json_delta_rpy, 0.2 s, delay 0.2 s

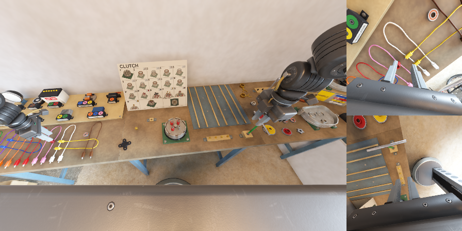R 382 -346 242, 0 0 -100, -99 -11 0, 18. L 396 671 67, 0 -1 -100, -81 -58 1, 36. Base. Head 0 54. Camera 123 0 638, 58 0 -81, 0 -100 0

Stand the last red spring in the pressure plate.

{"left": {"position": {"x": -0.6, "y": 2.3, "z": 0.4}, "rotation": {"roll": 0.0, "pitch": 0.2, "yaw": 0.4}}}
